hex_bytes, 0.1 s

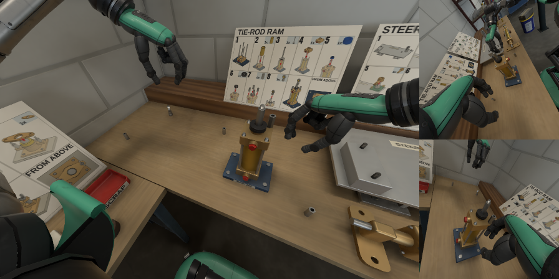R 182 232 216, -25 97 6, -43 -17 89, 27, tips 15 26 124, 23 67 126, 6 68 125, -10 40 66, -21 39 59. L -118 134 362, 1 100 0, -100 1 6, 40, tips 15 -20 125, 23 -74 125, 6 -75 126, -10 -41 66, -22 -39 60. Base. Head 24 36. Camera 1257, -5 71 71, 100 7 0

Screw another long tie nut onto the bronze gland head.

7F878085E83C80768CB8280080080080080080080080080080080080080080080080080080080080080095A800800800800800800800800800800800800800800800800800800800800
